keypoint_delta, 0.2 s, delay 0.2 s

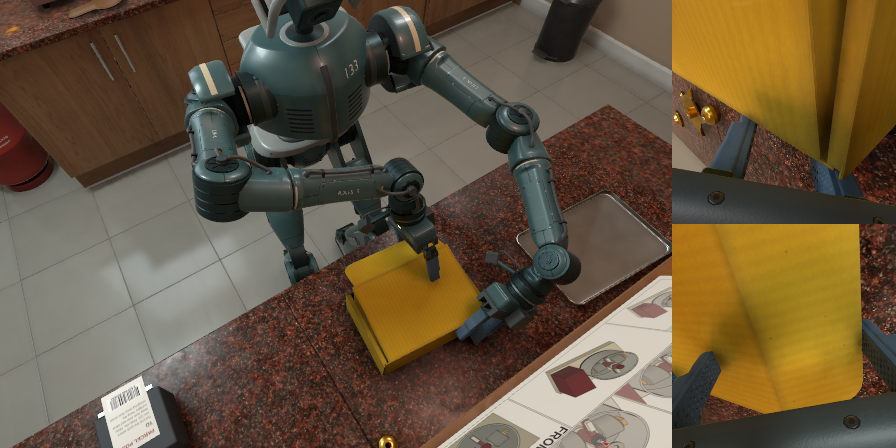R 135 754 407, 22 95 -22, -41 30 86, 110. L 226 796 255, -62 70 -36, 72 69 8, 40. Base. Camera 849, -4 84 55, 100 5 0

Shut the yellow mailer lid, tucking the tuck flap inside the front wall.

R512492475501487495513500470 L499500501503504501497497501 B500500500
